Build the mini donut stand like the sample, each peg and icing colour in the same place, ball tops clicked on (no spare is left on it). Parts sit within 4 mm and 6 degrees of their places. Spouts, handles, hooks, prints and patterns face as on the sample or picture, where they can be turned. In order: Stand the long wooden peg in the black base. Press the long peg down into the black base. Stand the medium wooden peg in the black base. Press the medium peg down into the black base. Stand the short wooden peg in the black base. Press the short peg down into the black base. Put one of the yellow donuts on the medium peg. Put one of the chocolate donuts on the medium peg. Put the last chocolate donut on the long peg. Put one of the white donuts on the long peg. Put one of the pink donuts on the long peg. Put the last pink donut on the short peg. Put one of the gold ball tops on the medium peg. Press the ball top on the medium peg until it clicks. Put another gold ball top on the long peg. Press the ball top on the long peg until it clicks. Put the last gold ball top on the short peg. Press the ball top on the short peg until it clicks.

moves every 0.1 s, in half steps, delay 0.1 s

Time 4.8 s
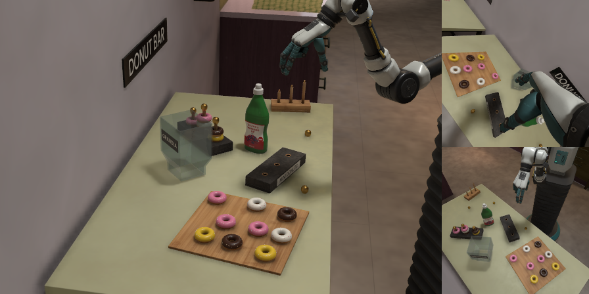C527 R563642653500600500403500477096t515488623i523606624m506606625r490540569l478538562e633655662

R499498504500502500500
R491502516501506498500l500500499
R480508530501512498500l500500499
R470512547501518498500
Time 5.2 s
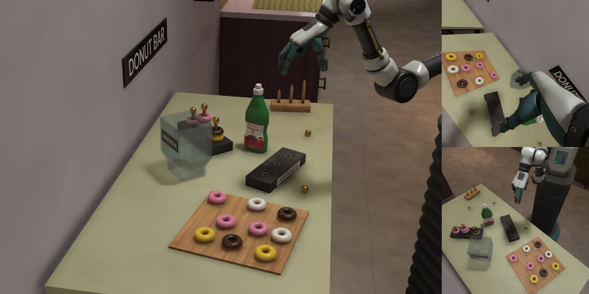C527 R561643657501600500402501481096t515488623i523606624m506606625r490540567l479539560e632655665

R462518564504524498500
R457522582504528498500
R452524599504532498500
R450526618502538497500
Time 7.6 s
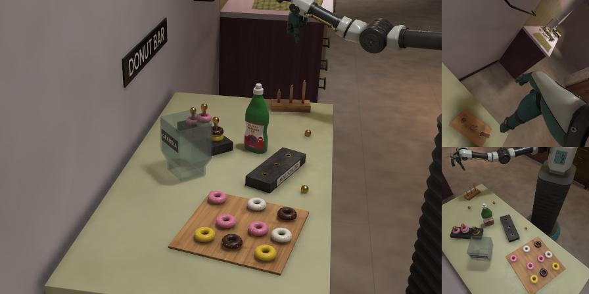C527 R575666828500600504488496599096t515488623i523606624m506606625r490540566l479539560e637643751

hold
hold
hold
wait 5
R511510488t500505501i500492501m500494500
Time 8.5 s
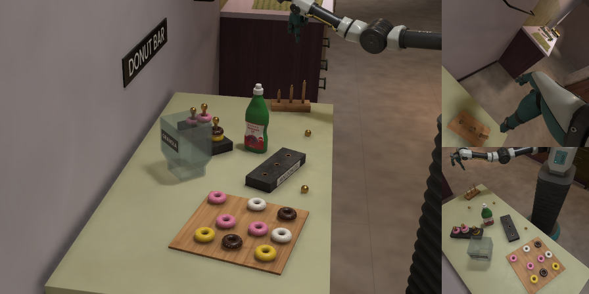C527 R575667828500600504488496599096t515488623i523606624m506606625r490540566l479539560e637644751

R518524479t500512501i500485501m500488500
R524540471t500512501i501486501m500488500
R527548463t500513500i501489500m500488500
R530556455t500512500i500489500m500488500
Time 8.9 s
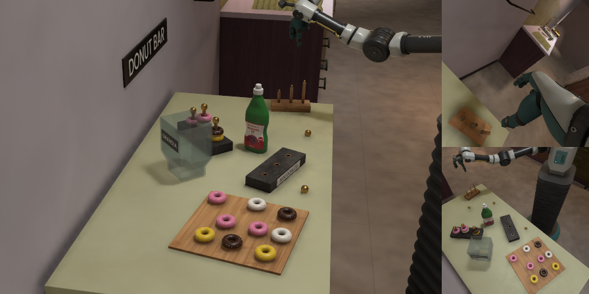C527 R578673824499600505488495599078t515500624i524591626m506594625r490540566l479539560e647658757

R531562451t500513500i500489500m500488500
R532568449t500513500i500489500m500488500
R531576451t500511500i500488500m500488500
R528580456t500510500i500487500m500488500
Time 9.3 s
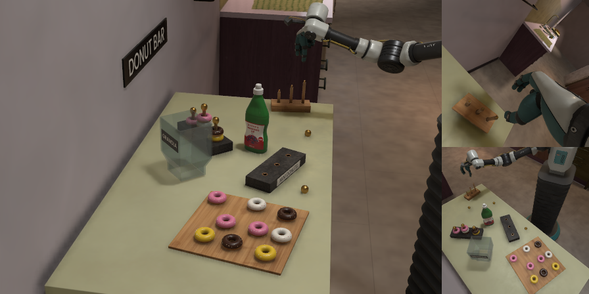C527 R584688814500600505488495599048t515515624i524577626m506579625r490540566l479539560e663668765

R520568470t500509500i500494500m501489500
R510546487t500508500i500495500m501495500
R502522497t500503500m500496500
Ri500499500m500499500
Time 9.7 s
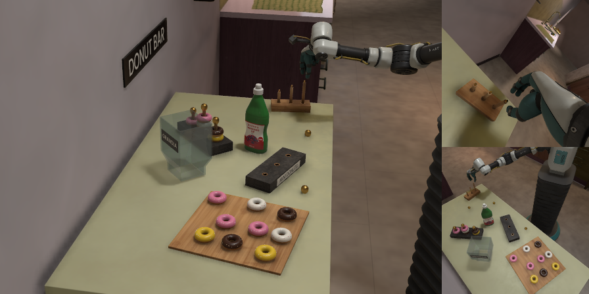C527 R587701809499600505488495599027t515525624i524567626m507568625r490540566l479539560e669671767

Rt500503499i500497499m500496499r500500499l500500499
R502496497t500502500i500500499m500499500l501500500
Rt500504499i500498499m500498499
Rt500500501i500501500m500501500l500500501
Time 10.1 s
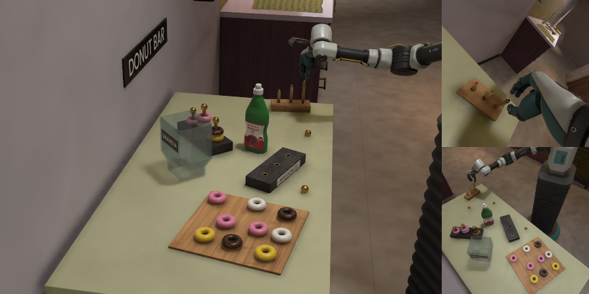C527 R587701809499600504488496599021t515528624i524565625m506565625r490540566l479539560e669671767

R502494497
R504492495
hold
hold
Rt500500499
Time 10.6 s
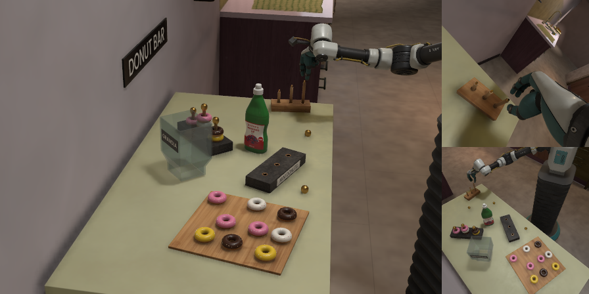C527 R587701809500600504488496599023t515527624i524566625m507566625r490540566l478539560e669671767

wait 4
R501506498
R500516500
R497526500
R497530500
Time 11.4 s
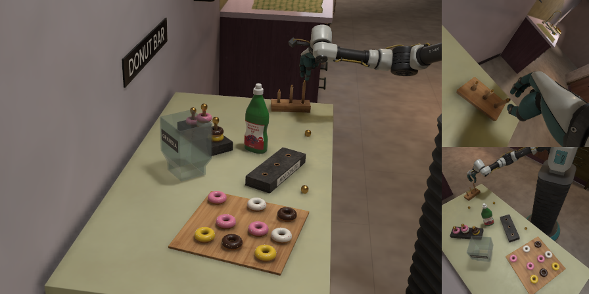C527 R587703809500600504488496599023t515527624i524566625m506566625r490540566l478539560e669673766

R500528500
R501522498
R502510497
hold
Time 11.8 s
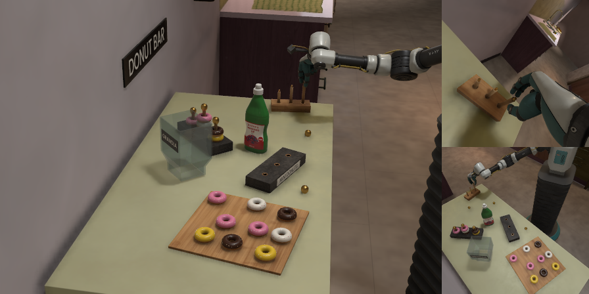C527 R586710809500600504488496599023t515527624i524566625m507566625r490540566l478539560e669675764

hold
hold
Rt500504500i500497500m500496500
R503496500
Ri500496500m500496500
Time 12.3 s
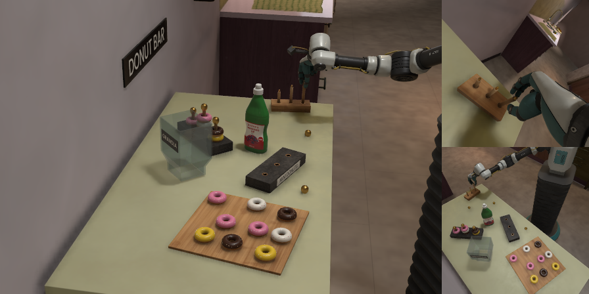C527 R586710809499600504488496599020t515529624i524564625m507564625r490540566l478539560e669675764

Rt500503500i500496500m500496500
Rt500503500m500496500
Rt500503500i500496500m500496500
Rt500503500i500496500m500495500
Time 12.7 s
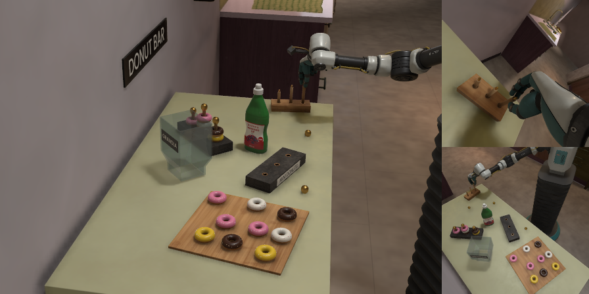C527 R586710810500600504488496599011t515533624i524560625m506559625r490540566l478539560e669675764

Rt500503500i500496500m500495500
Rt500503500i500496500m500495500
Rt500499500i500496500m500497500
Rm500501500
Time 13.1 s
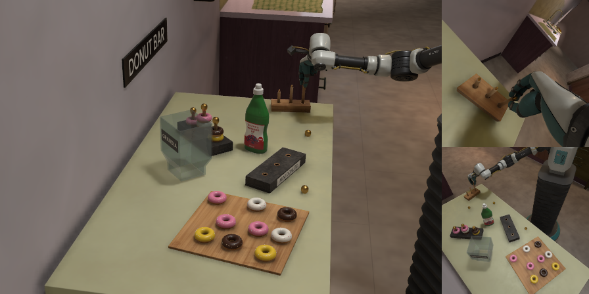C527 R586710810500600504488496599005t515535624i524556625m507554626r490540566l478539560e669675764

Rt500505499i499499500m500498499l501500499
Rt501511497i499499499m499497498r500500497l501500497
Rt500508498i499500499
Ri499497499m500496499r500500497l501500497
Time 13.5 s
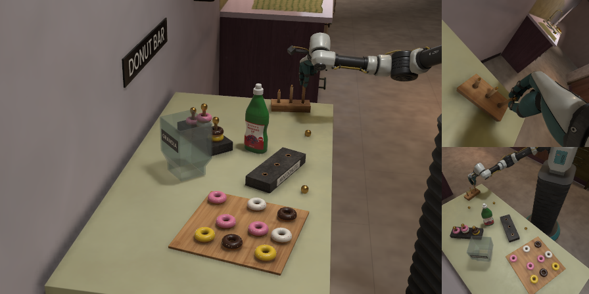C527 R586710810500600504488496599004t516536624i524556626m506554625r490540564l479539558e669675764

R502494497r500500497l500500497
R502482497
R502468497r500501497l500501498
R503454480500496500500
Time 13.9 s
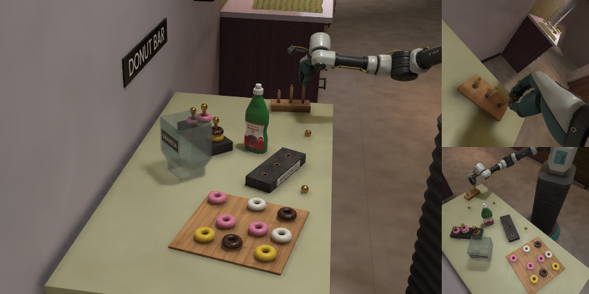C527 R586708809500600504488496599003t515536624i523555626m507553626r490540561l479539555e669674765

R503450455500488500500
R506464425500478500500t500506498m499497498r500501499l500501499
R508480402499470502500t500507498i499496498m499496498r500501498l500501498
R508492389499466502500t500508498
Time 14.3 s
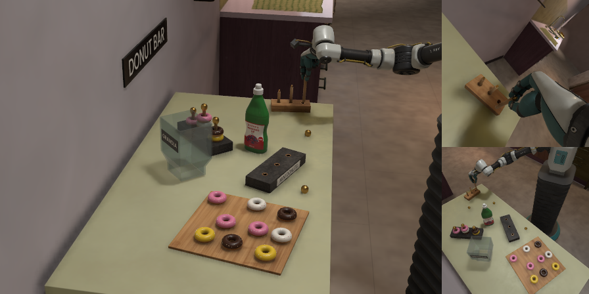C527 R586700798499600505477495597003t515536624i523555626m506553625r490541559l478541554e675669771

R505494389498466499500r500501498l500501498
R500494388498466499500
R496494388498466499500
R492494387500464500500
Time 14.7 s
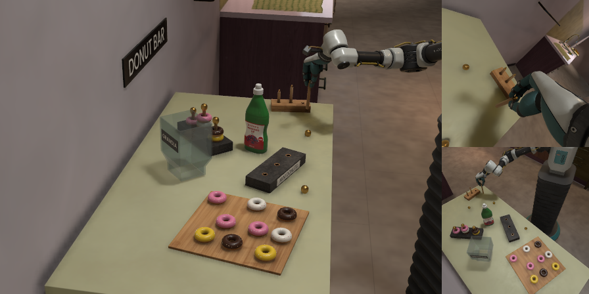C527 R587699776498600504454495588003t515536624i523555625m506553625r490543557l478542551e676675768

R488496389500466500500
R485496389500466500500
R482494390500466500500
R480494393500464500500
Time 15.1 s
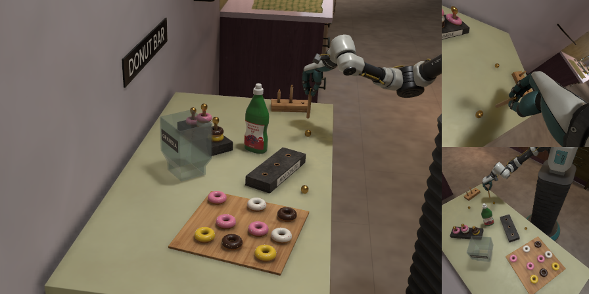C527 R584699752497600503433495574003t515536624i523555625m506553625r490543557l478542551e669693747

R476494395500464500500
R472494393500464500500
R468494395500466500500
R466494398500466500500
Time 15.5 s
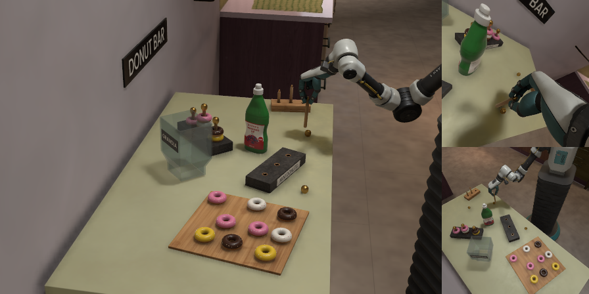C527 R578698730496600502416495554003t515536624i523555625m506553625r490543557l478542551e661701722

R463494398500466500500
R460494399500466500500
R458494402500466500500
R454494404499466502500
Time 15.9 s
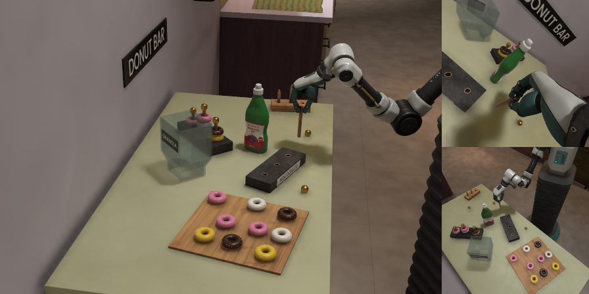C527 R569697709496600502405496532003t515536624i523555625m506553625r490543557l478542551e655700701

R451492404499466502500
R449492405499466502500
R447492406499466502500
R448494412500468500500
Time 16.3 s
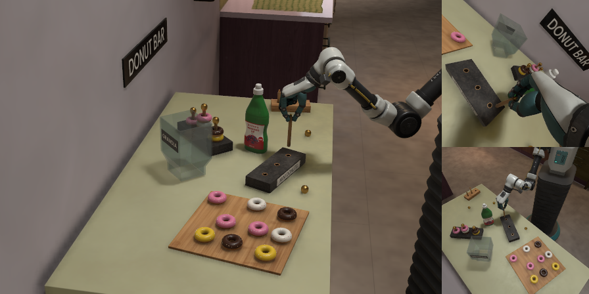C527 R558697689496600500400496507003t515536624i523555625m506553625r490543557l478542551e648693688

R452496420500472500500
R468506446499480502500
R484514471499490502500
R496512489499496502500
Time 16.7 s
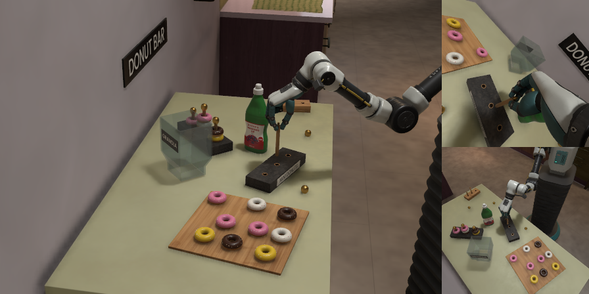C527 R548698675496600500401496489003t515536624i523556625m506553625r490543557l478542551e644688683

hold
Rt499508497r499501499
hold
hold
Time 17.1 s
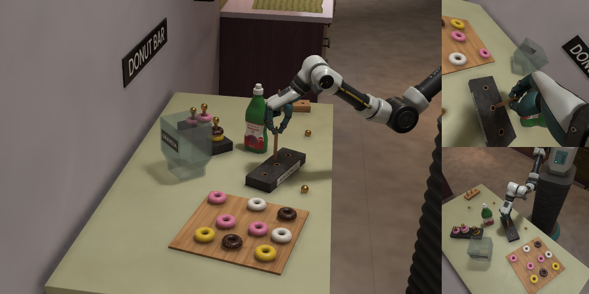C527 R548699674496600499401496488003t515536624i523555625m506553625r490543556l478542551e644688683

hold
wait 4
R503496500
hold
hold
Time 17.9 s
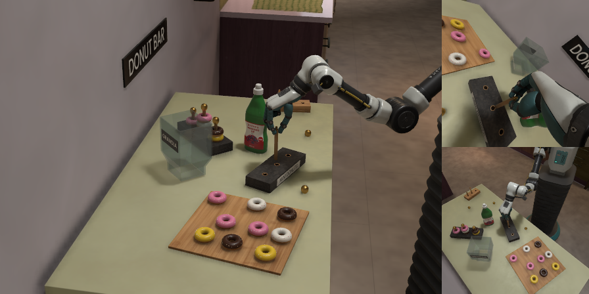C527 R548699675496600499401496488003t515536624i523555625m506553625r489543556l478542551e644688683

R504496498
hold
R504498498
R505502496502500501500
R509506494
R510508493
R508508493
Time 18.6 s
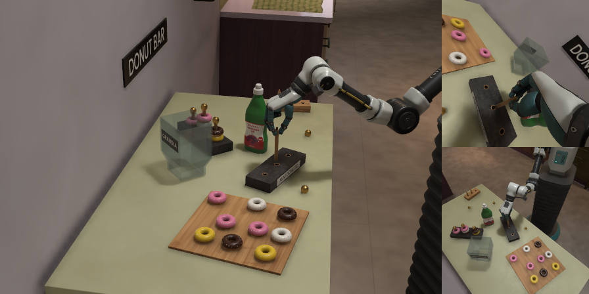C527 R549700674495600500401495488003t515536624i523555625m506553625r489543556l478542551e646689682

R505508496
R504508498t500507499i499495499m500496498
R503506500
R501504498
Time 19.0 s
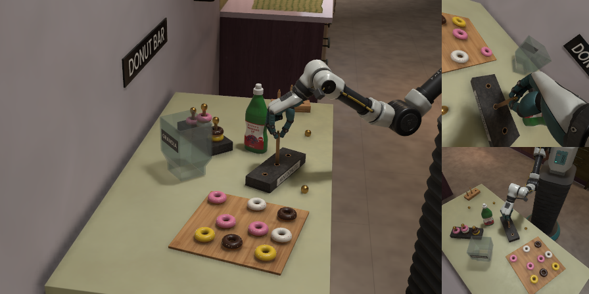C527 R549703674495600500401495488003t514536624i523555625m506553625r489543556l478542551e647690682

R504504498
R506506495
hold
hold
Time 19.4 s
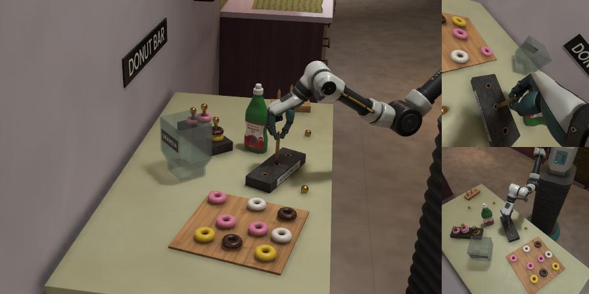C527 R550703673495600500401495488003t514536625i523555626m506553625r489543556l478542551e647690681

hold
R502496501
R500486503
R498478503
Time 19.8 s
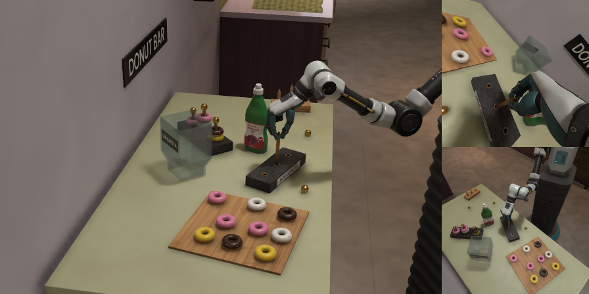C527 R549703673496600500401496488003t514536625i523555626m506553625r489543556l478542551e646690682

R495472504t501508497
R499480502
hold
hold
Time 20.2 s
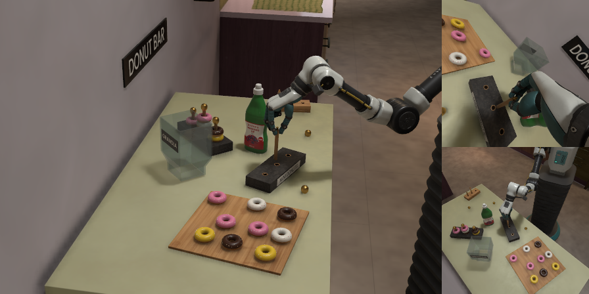C527 R548699674495600500401495488003t515536624i523555626m506553625r489543556l478542551e645688682

hold
R501496498
hold
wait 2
R506500492
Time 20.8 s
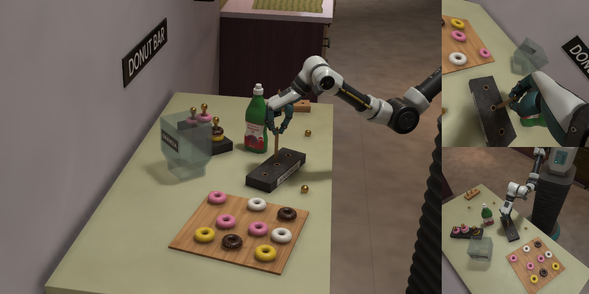C527 R548699674495600500401495488003t515536624i523555626m506553625r489543556l478542551e645688682

R510504487
R508508489
R506508492
R504508495
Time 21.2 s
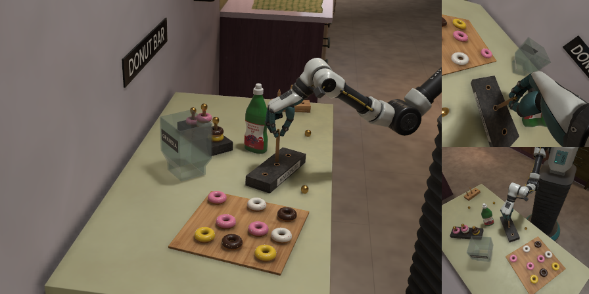C527 R549701672495600500401495488003t515536624i523555626m506553625r489543556l478542551e646689681

R502506497
R503506500
R503504500
R503502500
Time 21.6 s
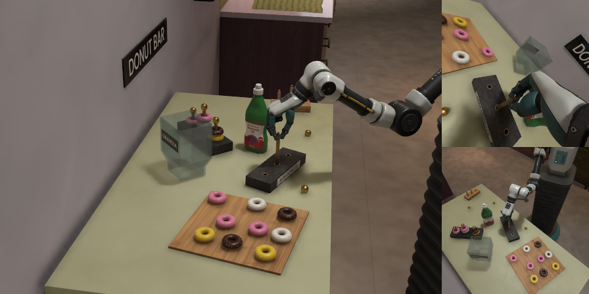C527 R549703672495600500401495488003t515536624i523555626m506553625r489543556l478542551e647690681

R504502501
hold
hold
hold
hold
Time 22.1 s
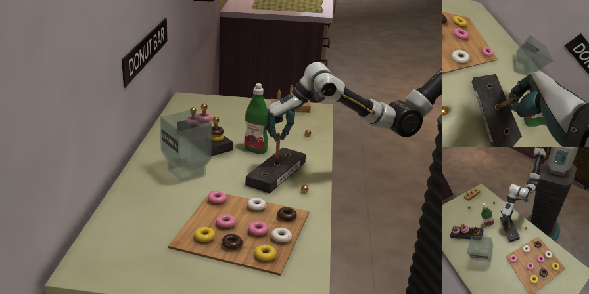C527 R550704673495600500401495488004t515535624i524555626m506553625r489543556l478542551e647690681

hold
Rt501504499i500498499m500499500
R504496498t500501500i500499500m500499500
Rt500498500i500502500m500502500
R502494497t500496500i500504500m500504500
R501482498t500490500i500513500m500514500r500499502l500499501
R506468499t500480499i499519499m500524499r500498505l501498505
R518458506t500485500i500518500m500520500r500499504l500499503
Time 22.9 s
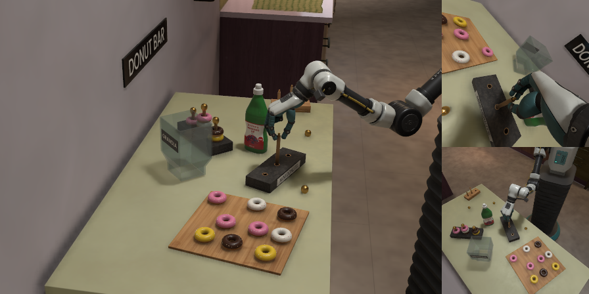C527 R550701673495600500401495488027t515525625i523567626m506567625r490542558l478541553e646690681

R533460512m500511500r501497504l501498503
R538474516r501498504l501498503
R533488512i500501500
R521496505r500500502
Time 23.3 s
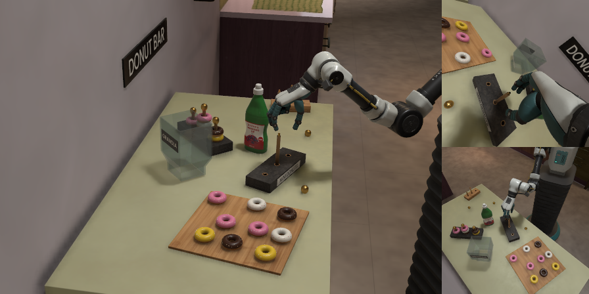C527 R556696675495600500401495488046t514516624i524578626m506578625r491540563l479538557e648692682

Rr500500502l500500501
Rl500500501
hold
Rr499501501l500501501
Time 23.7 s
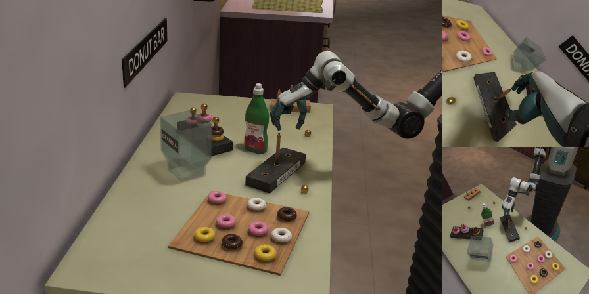C527 R557696676495600500401495488046t515516624i523578626m506578625r490540566l479539559e649692682

hold
Rl500501501
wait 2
R502502497
R504506495
R505508496
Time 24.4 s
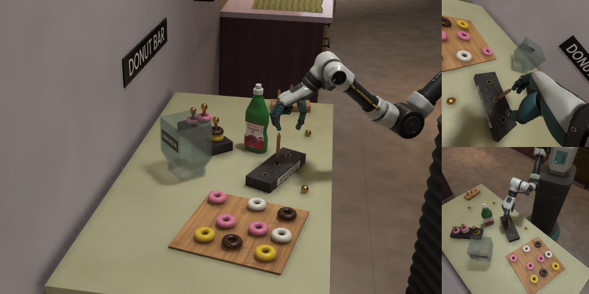C527 R557697675495600500401495488046t515516624i523578626m506578625r490540566l478539560e649693681

R504506498
R503504500
R503504500
R502506501i500499500
